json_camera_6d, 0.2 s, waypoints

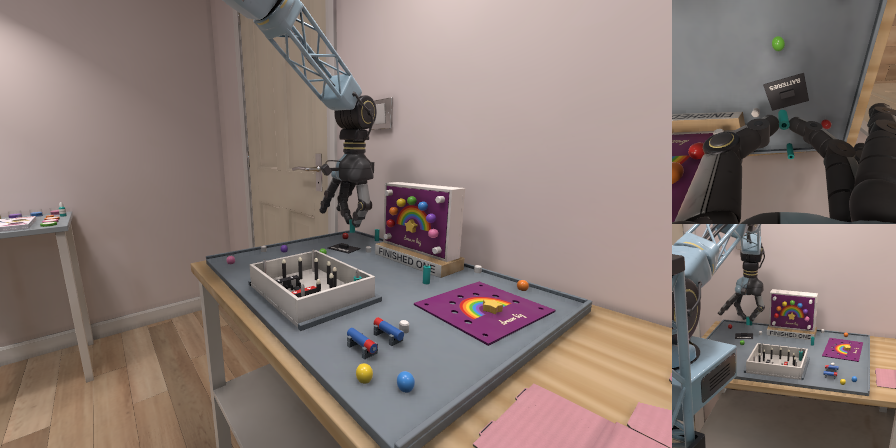R 46 -18 889, -1 96 27, -53 -23 82, 11, tips 0 -19 176, 30 114 166, 0 16 178, -30 114 166. Camera 280, -1 -98 -22
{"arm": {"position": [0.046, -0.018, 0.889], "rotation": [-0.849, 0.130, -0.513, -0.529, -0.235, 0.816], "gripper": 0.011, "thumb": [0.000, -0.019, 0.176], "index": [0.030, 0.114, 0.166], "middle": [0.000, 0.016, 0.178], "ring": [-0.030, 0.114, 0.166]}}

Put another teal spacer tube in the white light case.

{"arm": {"position": [0.022, -0.025, 0.834], "rotation": [-0.712, 0.158, -0.684, -0.701, -0.207, 0.682], "gripper": 0.000, "thumb": [0.000, -0.016, 0.175], "index": [0.030, 0.113, 0.167], "middle": [0.000, 0.012, 0.176], "ring": [-0.030, 0.113, 0.167]}}
